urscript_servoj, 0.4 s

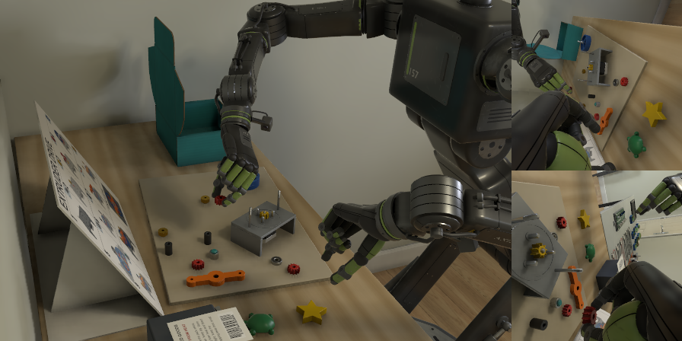R joints 81 29 -98 90 92 -28 -63, 541 24 922, 57 18 -80, -30 95 0, 9, tips 15 30 124, 15 64 125, 7 44 63, -10 41 57, -22 41 52. L joints 12 62 -3 104 101 -74 -97, 446 327 959, 53 -10 -84, 17 98 0, 25, tips 15 -19 124, 15 -74 125, 6 -44 75, -10 -40 66, -22 -39 60. Torso joints 444. Base. Camera 826 994 1529, -30 -83 -48, -95 32 5
servoj([1.4159, 0.4980, -1.7156, 1.5751, 1.5976, -0.4907, -1.1051]) # right
rq_move(231) # right
set_thumb([0.015, 0.030, 0.124]) # right
set_index([0.015, 0.064, 0.125]) # right
set_middle([0.007, 0.044, 0.063]) # right
set_ring([-0.010, 0.041, 0.057]) # right
set_little([-0.022, 0.041, 0.052]) # right
servoj([0.2164, 1.0814, -0.0557, 1.8201, 1.7669, -1.2903, -1.6854]) # left
rq_move(189) # left
set_thumb([0.015, -0.019, 0.124]) # left
set_index([0.015, -0.074, 0.125]) # left
set_middle([0.006, -0.044, 0.075]) # left
set_ring([-0.010, -0.040, 0.066]) # left
set_little([-0.022, -0.039, 0.060]) # left
set_torso([0.444])
set_base([0.000, 0.000, 0.0000])

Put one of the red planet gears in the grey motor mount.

servoj([1.4105, 0.5976, -1.7603, 1.9065, 1.1786, -0.4956, -0.6649]) # right
rq_move(255) # right
set_thumb([0.016, 0.038, 0.122]) # right
set_index([0.016, 0.056, 0.123]) # right
set_middle([0.007, 0.045, 0.063]) # right
set_ring([-0.011, 0.042, 0.057]) # right
set_little([-0.022, 0.042, 0.051]) # right
servoj([0.2186, 1.0803, -0.0576, 1.8180, 1.7660, -1.2911, -1.6858]) # left
rq_move(190) # left
set_index([0.016, -0.074, 0.125]) # left
set_ring([-0.010, -0.040, 0.067]) # left
set_little([-0.021, -0.039, 0.060]) # left
set_base([0.000, 0.000, -0.0001])
